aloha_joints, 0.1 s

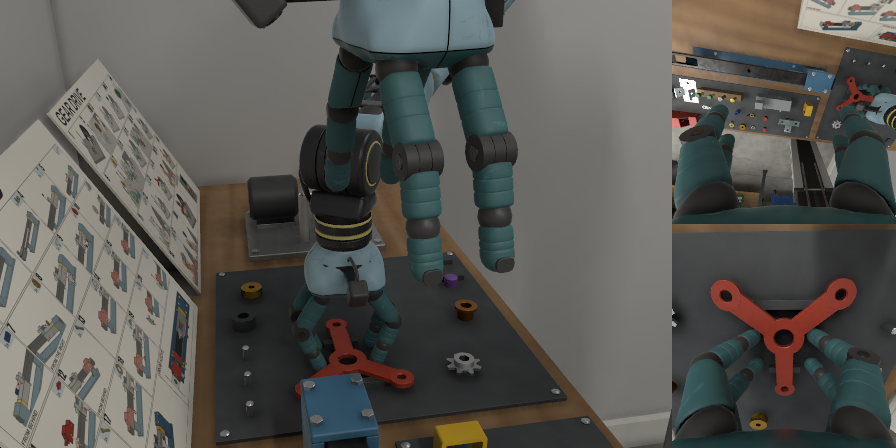R joints 32 23 -62 79 39 -78 56, 435 -114 872, 0 0 -100, 99 -15 0, 48, tips 18 -32 131, 19 32 131, -19 32 131, -19 -32 131. L joints 72 40 -70 98 -102 100 -35, 489 164 1156, 0 0 -100, 0 -100 0, 112, tips 19 66 131, 19 -66 131, -19 -66 131, -19 66 131. Torso joints 901. Base. Camera 627 473 1286, -28 -88 -39, -95 31 -2
[1.263, 0.701, -1.220, 1.713, -1.785, 1.746, -0.618, 1.00, 0.019, 0.066, 0.131, 0.019, -0.066, 0.131, -0.019, -0.066, 0.131, -0.019, 0.066, 0.131, 0.561, 0.398, -1.088, 1.372, 0.689, -1.369, 0.978, 0.43, 0.018, -0.032, 0.131, 0.019, 0.032, 0.131, -0.019, 0.032, 0.131, -0.019, -0.032, 0.131, 0.901, 0.000, 0.000, 0.000]

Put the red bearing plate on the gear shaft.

[1.263, 0.701, -1.220, 1.714, -1.785, 1.746, -0.618, 1.00, 0.019, 0.066, 0.131, 0.019, -0.066, 0.131, -0.019, -0.066, 0.131, -0.019, 0.066, 0.131, 0.561, 0.400, -1.088, 1.373, 0.690, -1.369, 0.977, 0.42, 0.018, -0.029, 0.131, 0.019, 0.029, 0.131, -0.019, 0.029, 0.131, -0.019, -0.029, 0.131, 0.901, 0.000, 0.000, 0.000]
